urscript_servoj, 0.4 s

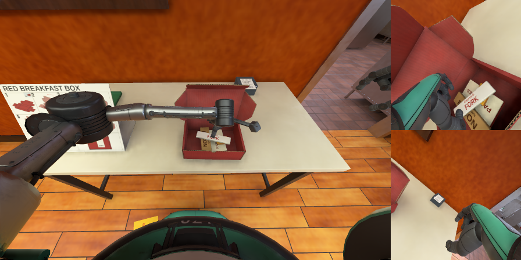R joints -1 45 51 123 68 -88 -8, 397 -466 1130, 31 2 -95, 95 10 31, 32, tips 15 15 125, 15 79 125, 6 44 74, -10 40 66, -22 39 60. L joints 78 11 -94 97 35 -84 71, 461 -82 908, 4 19 -98, -96 28 1, 32, tips 16 -14 108, 16 -79 109, 6 -43 74, -10 -40 66, -22 -39 59. Torso joints 300. Base. Head 0 48. Camera 109 0 1349, 62 0 -79, 0 -100 0
servoj([-0.0140, 0.7917, 0.8875, 2.1417, 1.1888, -1.5429, -0.1446]) # right
rq_move(170) # right
set_thumb([0.015, 0.015, 0.125]) # right
set_index([0.015, 0.079, 0.125]) # right
set_middle([0.006, 0.044, 0.074]) # right
set_ring([-0.010, 0.040, 0.066]) # right
set_little([-0.022, 0.039, 0.060]) # right
servoj([1.3587, 0.1910, -1.6325, 1.6879, 0.6186, -1.4614, 1.2318]) # left
rq_move(170) # left
set_thumb([0.016, -0.014, 0.108]) # left
set_index([0.016, -0.079, 0.109]) # left
set_middle([0.006, -0.043, 0.074]) # left
set_ring([-0.010, -0.040, 0.066]) # left
set_little([-0.022, -0.039, 0.059]) # left
set_torso([0.300])
set_base([0.000, 0.000, 0.0000])
set_head([0.0010, 0.8361])

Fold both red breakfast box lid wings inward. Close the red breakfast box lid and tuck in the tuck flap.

servoj([-0.0128, 0.7931, 0.8882, 2.1415, 1.1896, -1.5439, -0.1438]) # right
rq_move(171) # right
set_thumb([0.015, 0.014, 0.125]) # right
set_middle([0.007, 0.044, 0.074]) # right
set_little([-0.021, 0.039, 0.060]) # right
servoj([1.0651, 0.1682, -1.3477, 1.6907, 0.3605, -1.5840, 1.0030]) # left
set_middle([0.006, -0.044, 0.074]) # left
set_ring([-0.010, -0.040, 0.065]) # left
set_little([-0.021, -0.039, 0.059]) # left
set_base([0.000, 0.000, 0.0005])
